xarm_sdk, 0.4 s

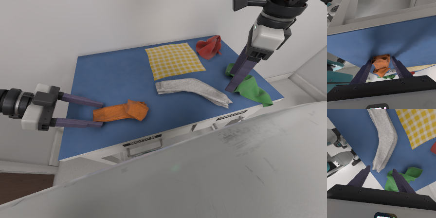R 336 -344 862, 0 0 -100, 71 -71 0, 84. L 403 141 777, -5 -74 -67, 100 -7 0, 75. Base. Head -19 58. Camera 135 -22 1137, 50 -17 -85, -32 -95 0
right.set_servo_cartesian([336.2, -344.4, 862.1, -179.8, -0.2, 45.1])
right.set_gripper_position(558)
left.set_servo_cartesian([403.1, 141.0, 777.3, -179.9, 48.3, 86.2])
left.set_gripper_position(501)
base.move(0.0, 0.0, 0.0)
head.move(-18.7, 58.1)

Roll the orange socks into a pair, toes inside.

right.set_servo_cartesian([336.2, -344.3, 862.2, -179.8, -0.2, 45.1])
left.set_servo_cartesian([403.0, 140.9, 777.3, -179.9, 48.3, 86.2])
left.set_gripper_position(471)
base.move(-0.1, 0.0, 0.0)
